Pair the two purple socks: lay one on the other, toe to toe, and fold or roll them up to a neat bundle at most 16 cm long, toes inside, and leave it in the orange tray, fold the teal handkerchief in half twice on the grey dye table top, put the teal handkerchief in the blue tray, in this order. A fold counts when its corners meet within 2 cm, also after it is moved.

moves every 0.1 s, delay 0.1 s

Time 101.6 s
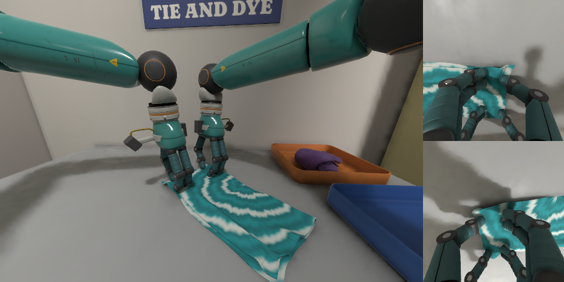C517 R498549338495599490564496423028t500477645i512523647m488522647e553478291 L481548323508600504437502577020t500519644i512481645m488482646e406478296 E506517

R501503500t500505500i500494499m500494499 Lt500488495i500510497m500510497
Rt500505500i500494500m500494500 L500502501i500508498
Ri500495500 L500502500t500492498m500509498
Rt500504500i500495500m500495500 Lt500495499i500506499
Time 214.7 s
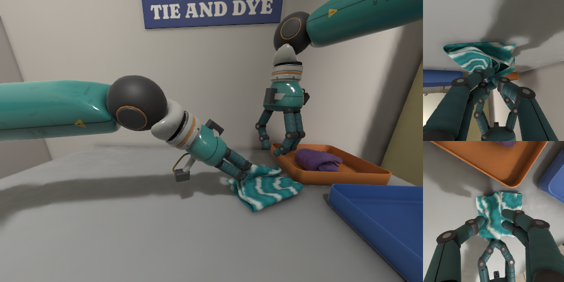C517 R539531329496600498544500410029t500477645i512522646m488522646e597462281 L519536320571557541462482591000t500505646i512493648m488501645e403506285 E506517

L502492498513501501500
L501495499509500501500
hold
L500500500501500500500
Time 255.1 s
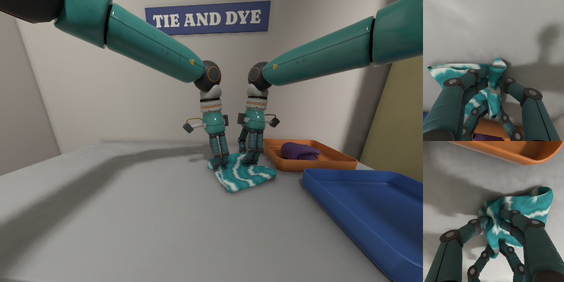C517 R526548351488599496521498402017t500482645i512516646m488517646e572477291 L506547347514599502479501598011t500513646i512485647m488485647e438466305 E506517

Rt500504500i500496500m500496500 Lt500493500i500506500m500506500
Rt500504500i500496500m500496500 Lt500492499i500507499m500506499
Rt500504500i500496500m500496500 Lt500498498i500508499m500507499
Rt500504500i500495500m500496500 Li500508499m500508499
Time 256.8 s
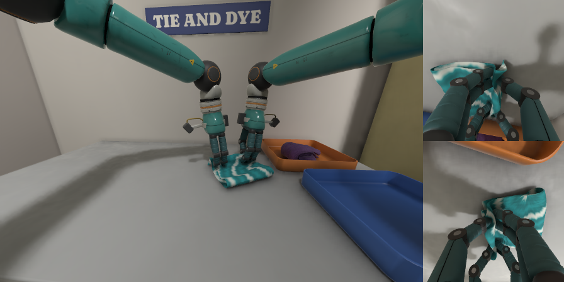C517 R526548351488599496521498402000t500490647i512506648m488507648e572477291 L506547347514599502479501598001t500511646i512493647m488493647e438466305 E506517

R502486497501499500500 L502485496501499500500
R503474493502498500500 L504473493502499500500
R505464490503498500500e521475495 L505464489502498500500
R504459488503498501500 L505458486502498500500
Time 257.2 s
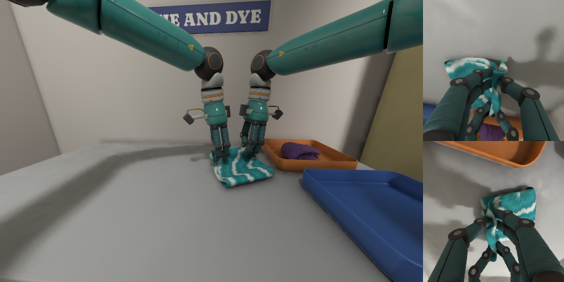C517 R527540349488599498523500403000t500490647i512506648m488507648e576474290 L507539344514599504478499597001t500511646i512493647m488493647e437462305 E506517

R503458485503497501500 L504456483503498501500
R501460481503497501500 L502458479503497501500e493466492
R499460478503497501500 L501460476503496501500e492466490
R497461476502497501500 L499462473503496501500i500514494e491469489
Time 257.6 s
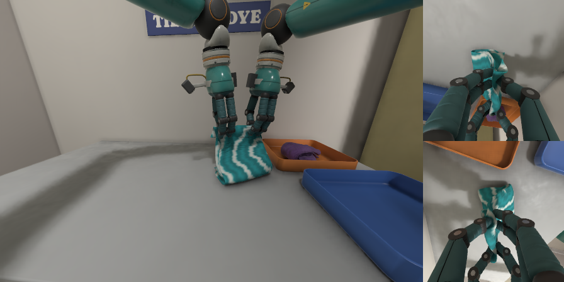C517 R528522342487599503527506404000t500490647i512506648m488507648e586463287 L508520336513599509473495596000t500511646i512493647m488493647e434448302 E506517

R496461475503496501500 L498461472503497501500
R497463474503496501500 L497462472503497501500
R497463473503496501500 L498463472502497502500
R497465472502496501500 L499464470502496501500
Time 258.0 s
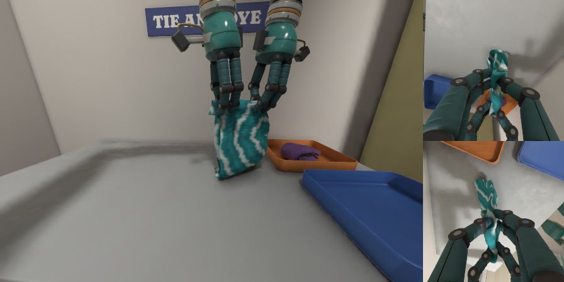C517 R526503329485599507533512406000t500490647i512506648m488507648e595451281 L507502323511598515468489594000t500511646i512493647m488494647e429432295 E506517

R497469470502496501500 L499469467502496501500
R498475466502496501500 L499475463502496501500
R499480462502495501500 L501479459502495501500e501476484
R499484461501495501500e514488485 L501483458502495501500e504477484
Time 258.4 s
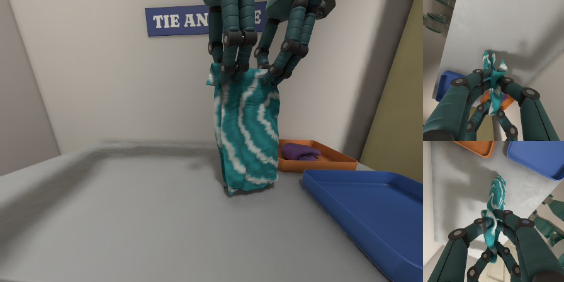C517 R525492315483598510538516409000t500490647i512506648m488507648e601446275 L506490307508598520462485591000t500511646i512493647m488494647e427422289 E506517

R500486463501495501500 L501486461501495501500e505481486
R499489472 L501490470500496501500
R499495483500498500500 L501494481
R500497493 L501497492
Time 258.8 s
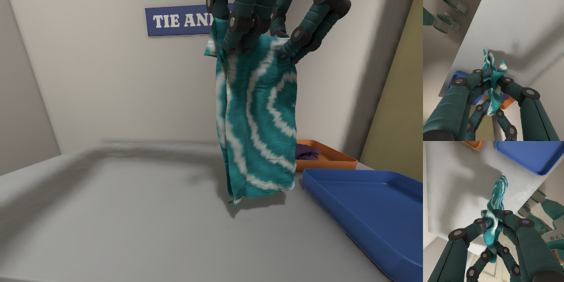C517 R525487303482598511542518411000t500490647i512506648m488507648e605442271 L507485294506597522457483589000t500511646i512493647m488494647e429416285 E506517

R500499498499499500500 L500499498500500500500
hold
hold
hold
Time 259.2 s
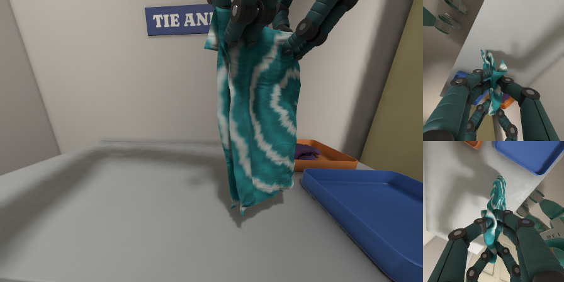C517 R525486302482598510543517412000t500490647i512506648m488507648e605441270 L507485293506597522457483589000t500511646i512493647m488494647e429415284 E506517

hold
hold
hold
hold
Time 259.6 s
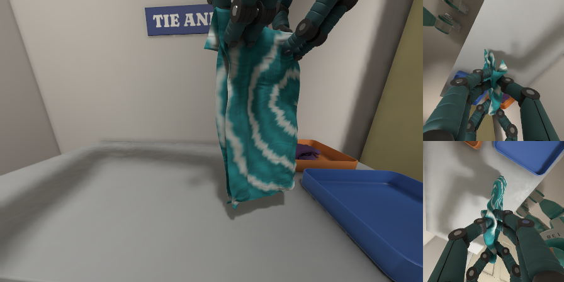C517 R525486302482598510543517412000t500490647i512506648m488507648e605441270 L507485293506597522457483589000t500511646i512493647m488494647e429415284 E506517

hold
hold
hold
hold
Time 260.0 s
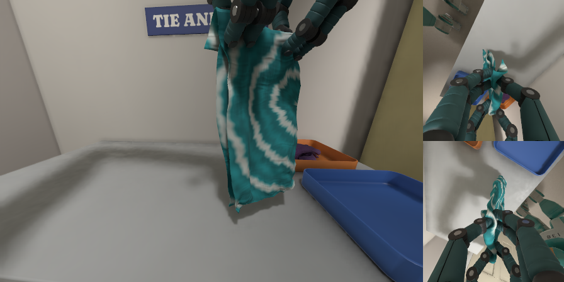C517 R525486302482598510543517412000t500490647i512506648m488507648e605441270 L507485293506597522457483589000t500511646i512493647m488494647e429415284 E506517

hold
hold
hold
hold
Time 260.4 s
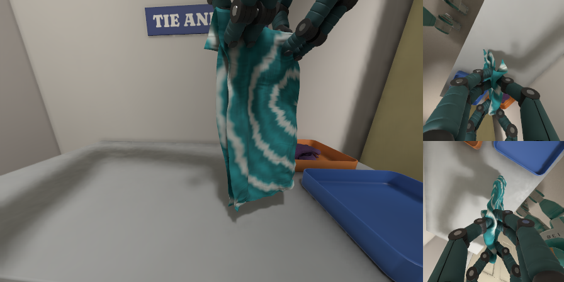C517 R525486302482598510543517412000t500490647i512506648m488507648e605441270 L507485293506597522457483589000t500511646i512493647m488494647e429415284 E506517

hold
R501503498 L501503498
R502506495 L503506496
R504511492 L504511493
R504514492 L505515492
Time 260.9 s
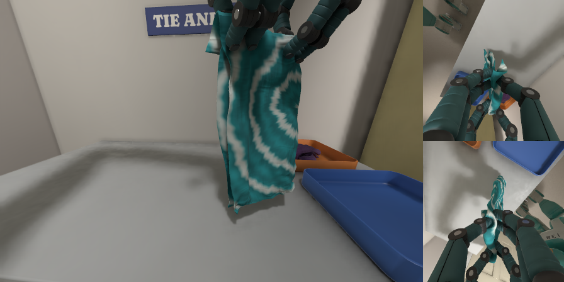C517 R526487301482598510543517412000t500490647i512506648m488507648e606442270 L507486292506597522457483589000t500511646i512493647m488494647e430415284 E506517

R502516496 L503516496
R499515502500500501500 L499516502
R495515510 L495515510
R492514516 L492513515
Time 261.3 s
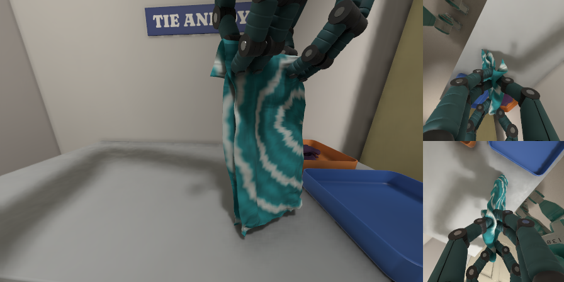C517 R526493298481598510544517412000t500490647i512506648m488507648e608443269 L508492289506597522456483588000t500511646i512493647m488494647e432415284 E506517

R490512519 L490512519
R490511520 L489511520
R490510521 L489511521
R490510522 L489510522
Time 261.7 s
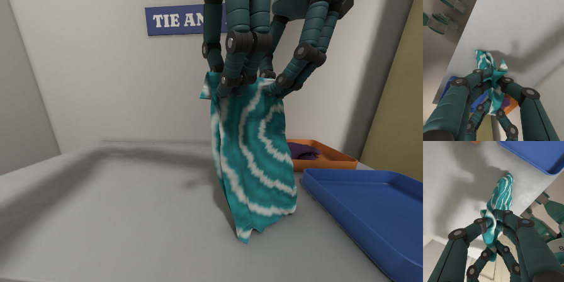C517 R522499307481598510543517411000t500490647i512506648m488507648e603448274 L504498298506598521457483589000t500511646i512493647m488494647e428421289 E506517

R489510522e485503511 L489510522e491507503
R489511522 L489511522
R489512523501500500500 L489512523501499500500
R489515524 L488515523
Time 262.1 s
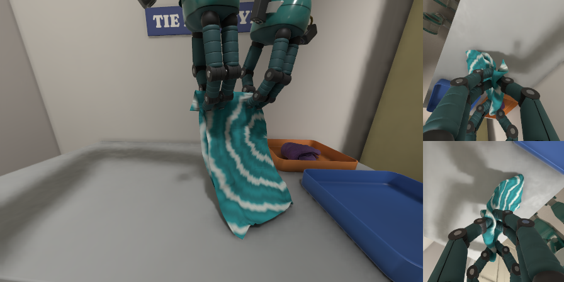C517 R518504316481598510543517412000t500490647i512506648m488507648e597451279 L500503308506597522457483589000t500511646i512493647m488494647e424425290 E506517

R488517526502501500500 L488518525502500500500
R487521527503500501500 L487522527502500501500
R486525528503500502500 L486525528503500502500
R486526529503500502500 L485526529504500502500
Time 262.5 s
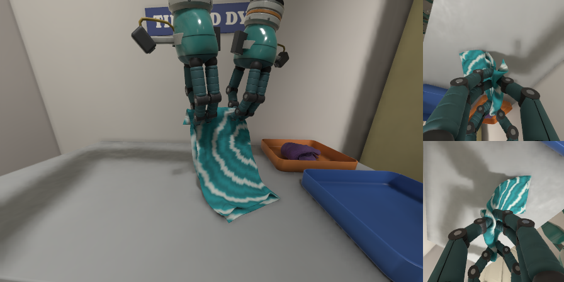C517 R512512328481597512543519412000t500490647i512506648m488507648e589456285 L494511319505597523457481588000t500511646i512493647m488494647e421431293 E506517

R485525530504500502500 L485526530504500502500
R485525530505500502500 L485525530505500502500e500513506
R486525530506500502500 L485525529505500502500e501511506
R486525530506500502500 L485525529505500502500
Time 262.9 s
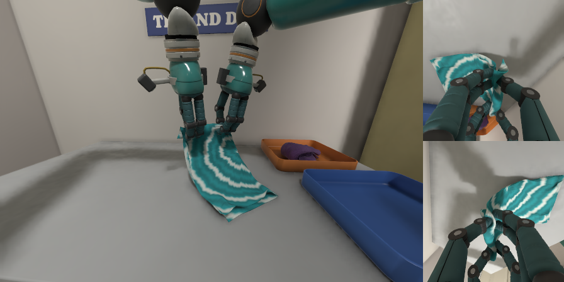C517 R506523341478596516542525413000t500490647i512506648m488507648e581464289 L488522332502596529457475587000t500511646i512493647m488494647e420438296 E506517

R486524530506501503500 L485524529505500503500
R486523529506501503500 L486523529506500503500
R487521527506500503500 L487521527506500502500
R488519525506500503500 L488519525506500502500
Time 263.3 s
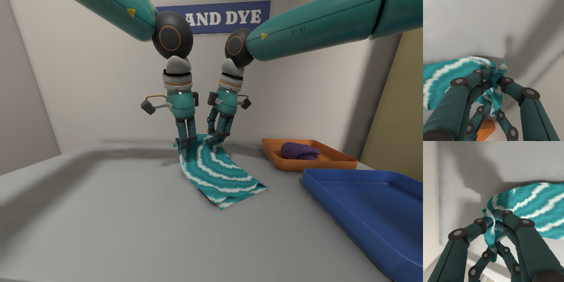C517 R500534354474594524541533415000t500490647i512506648m488507648e572471292 L481533345498593536459467585000t500511646i512493647m488494647e420444299 E506517

R489517523506500502500 L488517523506500503500
R490515521505500502500 L489515520505500503500
R493511516504500502500 L492510515504500502500
R495507510503500501500 L495507510
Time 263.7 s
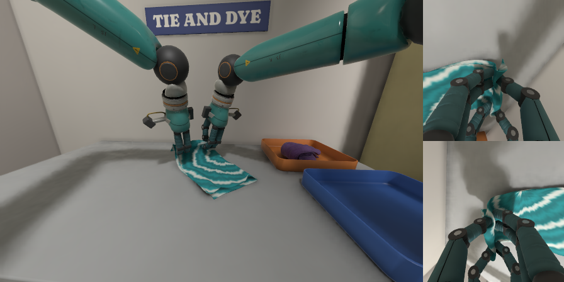C517 R494541364471590531540541418000t500490647i512506648m488507648e563478292 L476540356495590543460458582000t500511646i512493647m488494647e421450301 E506517

R498502505 L498503504501500500500
L499501501501500500500
hold
L500500500
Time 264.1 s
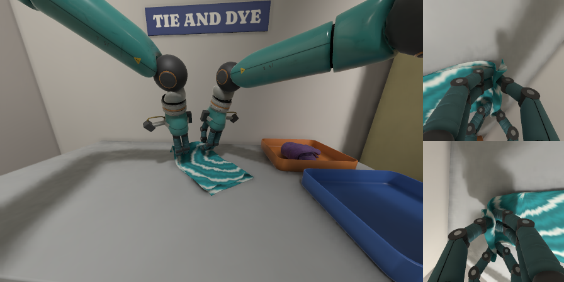C517 R493543367470589533540544419000t500490647i512506648m488507648e560480292 L475542358495589545460456581000t500511646i512493647m488494647e421452301 E506517

hold
R501500499 L501500499 B501501500
R502500497 L503500497 B503502500
R503501495 L504500495 B505504500
R505501494 L505500494e504496500 B506506500
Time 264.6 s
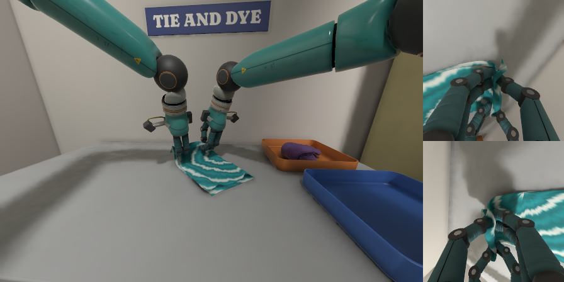C517 R493543367470589534540544419000t500490647i512506648m488507648e561480293 L475542358494589546460456581000t500511646i512493647m488494647e422452302 E506517

R507500492 L506500492e505495500 B507507500
R507500490 L507500490 B509508499
R508501489 L509500489 B510510499
R509500490 L510500489 B510510500
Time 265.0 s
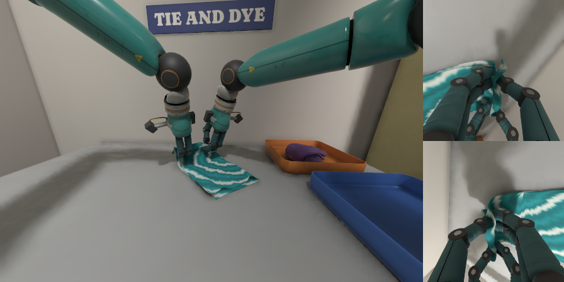C517 R494537363470589534540544419000t500490647i512506648m488507648e565473292 L476536354494589546460456580000t500511646i512493647m488494647e421444301 E506517

R508500489 L508500489 B511510500
R509500487 L509499488 B511511500
R510500488 L510500488 B511511499
R509500489 L509501488 B510510499
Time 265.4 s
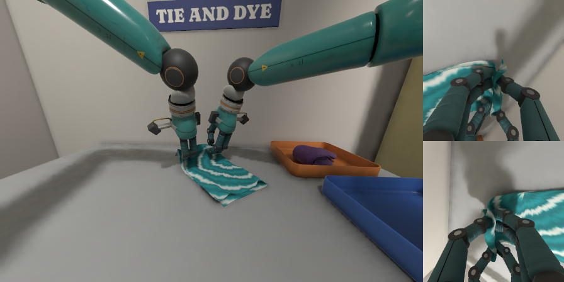C517 R500542359470589534540544419000t500490647i512506648m488507648e574477292 L481541350494589546460456580000t500511646i512493647m488494647e425449302 E506517

R508500490e513494496 L508500489 B510509500
R507500490 L508499491 B509508500
R506499492 L506499492 B508507500
R505501493 L505501493 B506506500
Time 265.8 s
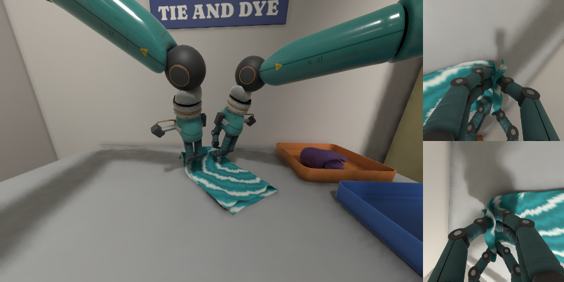C517 R505539353470589534540544419000t500490647i512506648m488507648e582472289 L487538344494589546460456580000t500511646i512493647m488494647e429445302 E506517

R503500495 L504500496 B504504500
R503499497 L503499497 B502502499
hold
hold
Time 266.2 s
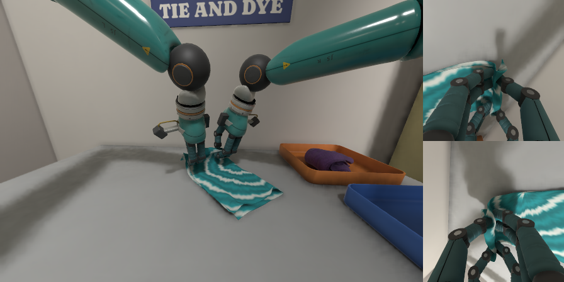C517 R507541352470589533540544419000t500490647i512506648m488507648e584473290 L489540343494589545460456580000t500511646i512493647m488494647e431447302 E506517

hold
hold
R498501502 L498501502
R497503504 L497503504
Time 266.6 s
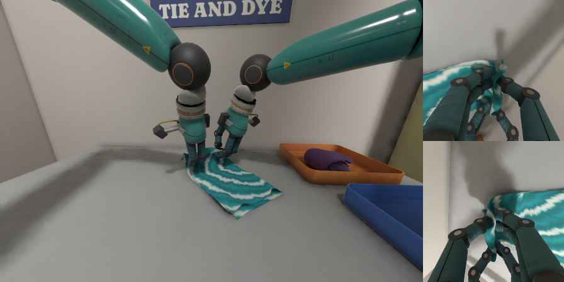C517 R507541352470589533540544419000t500490647i512506648m488507648e584473290 L489540343494589545460456580000t500511646i512493647m488494647e431447302 E506517

R496506506 L495506506
R495509507 L494509506
R496510504497500499500 L496510504496500499500
R498510501493500497500 L498510501492500497500
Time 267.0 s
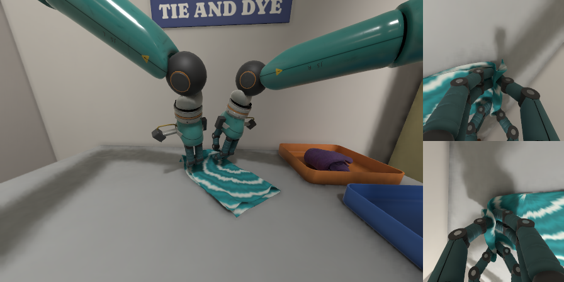C517 R505544354470590532540542419000t500490647i512506648m488507648e580476291 L487543345495590543459459581000t500511646i512493647m488494647e429450302 E506517

R500507500489500494500 L499507500489500494500
R501505500487500493500 L500505499487500493500
R500504500485500492500 L500504499485500493500
R500504500484500492500 L500504499484500492500
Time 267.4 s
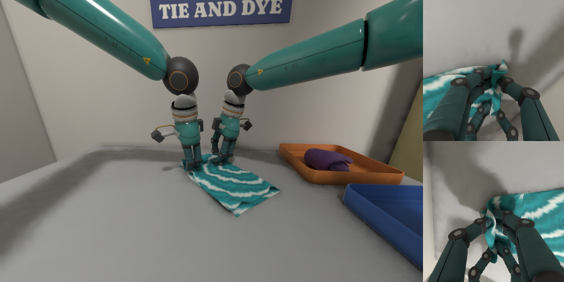C517 R505547354478596517543525413000t500490647i512506648m488507648e572476292 L487545345502596528457475587000t500511646i512493647m488494647e426452302 E506517

R500503500485500492500 L499504500485499492500
R500503500487500493500 L499504500486500493500
R501503501490500494500 L499504499489500494500
R501503500493500496500 L499504499492500496500
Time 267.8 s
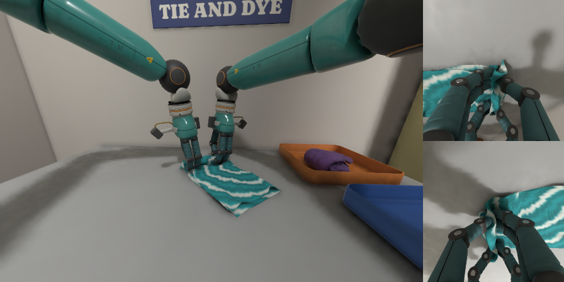C517 R505547353488599496545502411000t500490647i512506648m488507648e553477293 L487546344513599508455499589000t500510646i512493647m488493647e422457302 E506517

hold
L500504499
hold
hold
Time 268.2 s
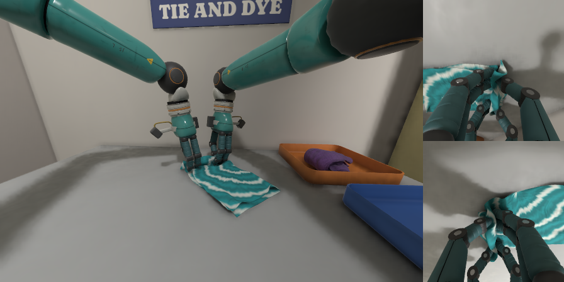C517 R505547353490599492545497411000t500490647i512506648m488507648e543478292 L487546344516599503455504589000t500510646i512493647m488493647e421460302 E506517

hold
R500500501500500500500 L500500501500500500500
hold
hold
R501501500
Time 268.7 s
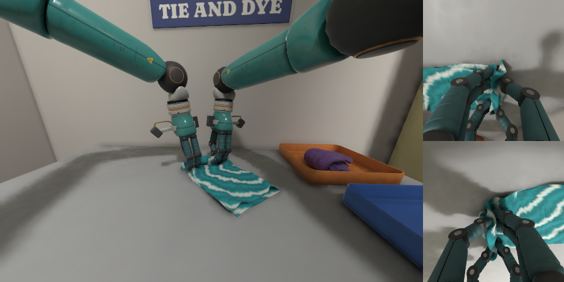C517 R505547353490599491545497411000t500490647i512506648m488507648e543478292 L487546345516599503455505589000t500510646i512493647m488493647e421460302 E506517

R500500500 L500500500
hold
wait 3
R501502500t500518491i500486493m500487493 L500502500t500485493i500511495m500512494
R502504500t500508495i500495496m500495496 L499505499t500493496i500503497m500504497
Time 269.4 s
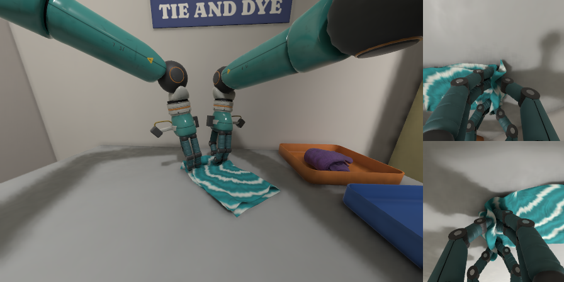C517 R505547353490599492545497411000t500490647i512506648m488507648e543478292 L487545345516599503455504589000t500510646i512493647m488493647e421459302 E506517

R502504500t500498498i500505498m500504498 L499505499499500501500t500502499i500495499m500496499
R501503500499500499500t500495499i500508499m500506499 L499504499t500505500i500493500m500494499
Rt500494500i500508500m500507500 L499503499t500506501i500493501m500494500
Rt500494501i500507501 Li500493502m500496500
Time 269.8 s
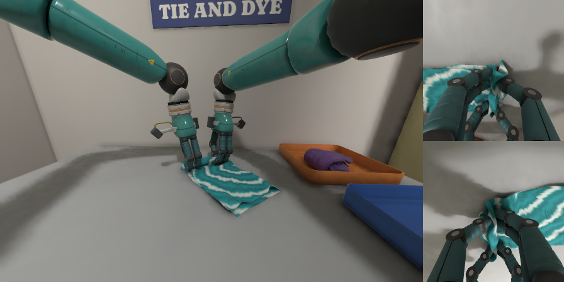C517 R505548353491599491545496411004t500489645i512509646m488510646e542478292 L487546344515599503455504589005t500512645i512491645m488489647e422460302 E506517

Rt500495501m500502501 Lt500503500i500493501
Rt500495501i500505500m500501500 Lt500503500i500493501
Lt500503500i500493502
R500502501t500495501i500504500m500501500 Lt500504500i500493502m500498500
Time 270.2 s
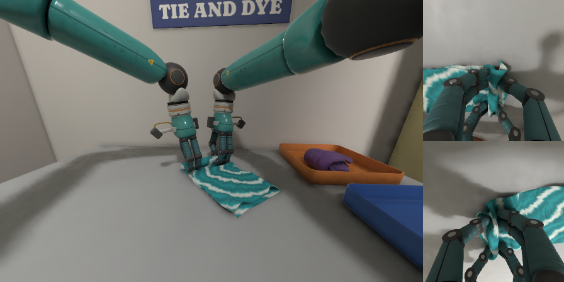C517 R505548353491599491545496411014t500484645i512515646m488515647e541478291 L487546344515599503455505589013t500516645i512486646m488485647e422460302 E506517

Rt500494500i500503500m500503500 L500502501t500505500i500492502m500497500
R499501501i500501500
Rt500491501i500504501m500505500 Lt500506500i500490501m500496500
R499501501i500504501m500503500 L500503500t500504500
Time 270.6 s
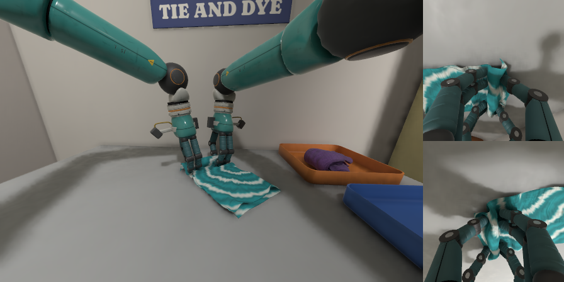C517 R505548354491599491545496411020t500480645i512518646m488517647e539479291 L487546345515599502455505589021t500521645i512482646m488483647e422460302 E506517

Rt500491501i500507501m500505500 L499503501t500506500i500489501m500495500
R499502501i500506500m500503500 Lt500505500i500491501
Rt500491501i500509500m500506500 Lt500507500i500489501m500494500
Rt500493501m500504500 Lm500496500
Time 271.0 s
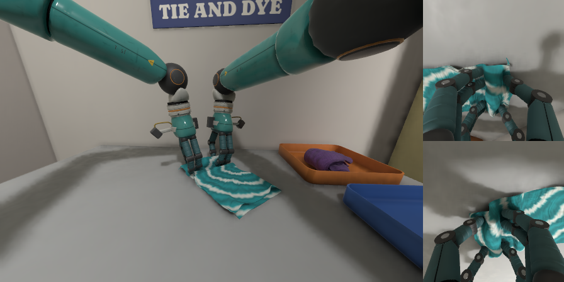C517 R505548354491599491545496411032t500473645i512523647m488522647e536479290 L487546345515599502455505589033t500526645i512474646m488478647e422460303 E506517

Rt500491500i500510500m500506500 L500503501t500507500i500490500m500495500
Rm500504500 Lt500507500i500491500m500495500
Rt500491500i500509499m500506500 L499502501t500508500i500491500m500493499
Rt500492500i500507499m500505500 Lt500507500i500492500m500493499
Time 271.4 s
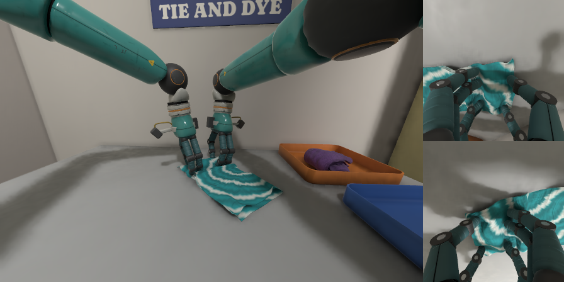C517 R505548354491599491545496411047t500466645i512532646m488527647e535479290 L487547345515599502455505589047t500533645i512466646m488472647e422460303 E506517

Rt500492500i500507500m500505500e495501498 L499502501t500507501i500493501m500494500
Ri500500501 Lt500502500i500497500m500501500
Rt500503500i500497500m500496499 Lt500493500i500506500m500507500
Rt500512499i500491499m500490498 L500503501t500486498i500512498m500512498
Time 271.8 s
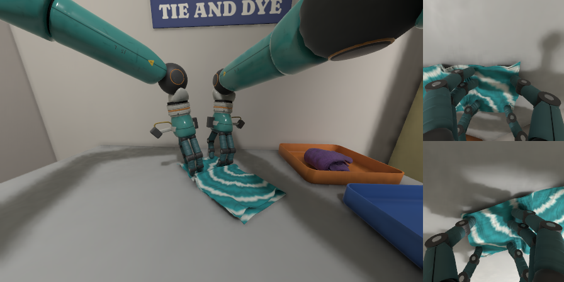C517 R505548354491599491545496411059t500460645i512539646m488533647e534479289 L486546345515599503455505589058t500538645i512460647m488466646e422460303 E506517

Rt500519497i500487498m500486497 Lt500482497i500515498m500513497
Rt500517497i500488499m500488498 L500502500t500488498m500510498
R500499500t500508499i500494500m500495500e505499502 L500499500t500496499i500505500m500503500
R500495500t500496502i500503501m500506502e513496504 L500496500t500507502i500497501m500494502
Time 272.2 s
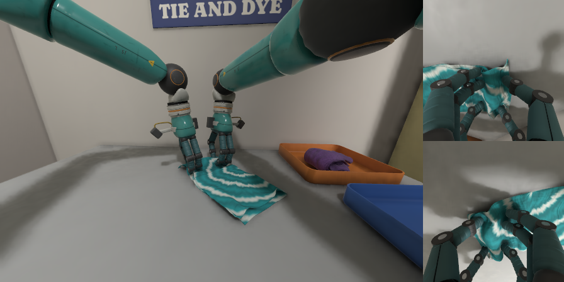C517 R505548354491599491545496411031t500476642i512527645m488520644e534479289 L487547345515599502455505589029t500522643i512473645m488479644e422461303 E506517

R501491500t500486503i500509501m500515502 L500492500t500514503i500491502m500486503
R501489499t500489503i500506502m500512502 L501490499501500500500t500511503i500495502m500490502
R502486497501500501500t500502501i500497501m500498501 L502487496501500501500t500497501i500503501m500503501
R505480494t500504500i500496500m500496500 L503480493501499502500t500495500i500505500m500505500
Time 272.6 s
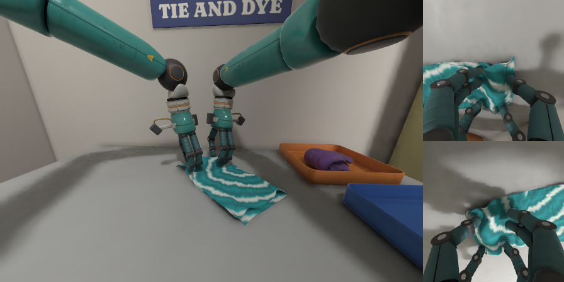C517 R505545354491599491545496411046t500468645i512532646m488530646e540477291 L487544345515599503455504589046t500532645i512468646m488470647e421459302 E506517

R511475489501499500500t500505500i500495500m500495500 L507475487t500495500i500505500m500505500
R514474483501498500500t500505500i500495500m500496500 L513474480500498502500t500496500i500505500m500503500
R517475480500497500500t500504500i500495500 L515475476499497503500t500499500i500501500m500501500
R518477479500496500500t500504499i500497499m500496499 L516477475499496502500t500493498i500505499m500506498
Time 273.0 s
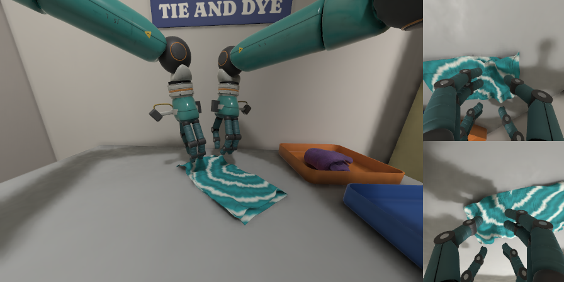C517 R510533348491599493547498412034t500474645i512526647m488524647e564467294 L490532338512599504453502588033t500525645i512474647m488476647e422449301 E506517

R515481482500496499500t500501500i500499500m500499500 L514482479499497501500t500499500i500501500m500501500
R511487487i500499500 L510487486499498501500t500495499i500504499m500504499
R505494493499499500500 L505493492499499501500t500502501i500501501m500499501
R502498497
